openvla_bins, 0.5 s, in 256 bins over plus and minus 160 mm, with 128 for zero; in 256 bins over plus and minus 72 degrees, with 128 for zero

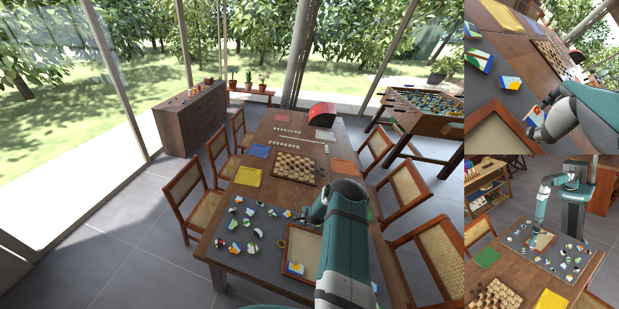R 423 386 997, 11 81 58, 28 -59 76, 28, tips 16 16 124, 15 74 125, 6 44 65. Base. Camera 1744, 0 -80 -61

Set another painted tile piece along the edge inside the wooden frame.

109 182 57 123 128 127 35 127 131 128 128 125 127 128 129 127 128 128 128
